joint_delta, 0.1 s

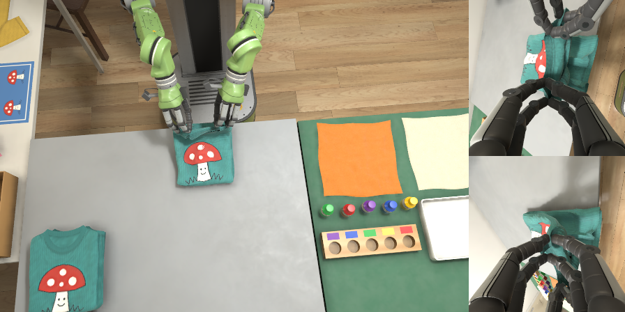R joints -13 -36 62 90 153 93 -2, 519 -92 119, 59 15 -79, -80 26 -55, 0, tips 18 -1 147, 18 15 146, -18 6 147, -18 -4 147. L joints -16 -17 36 105 42 -106 57, 510 32 120, 51 -31 -80, -86 -16 -49, 0, tips 19 2 146, 18 -7 148, -18 -3 147, -18 9 146. Torso joints 695. Base. Camera 976 18 1179, -31 4 -95, 10 99 0

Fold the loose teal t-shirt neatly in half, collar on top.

R495479485515511462448501t500516491i500478491m500476487r500524486 L495484482518476536468500t500469478i500545464m500544464r500458470
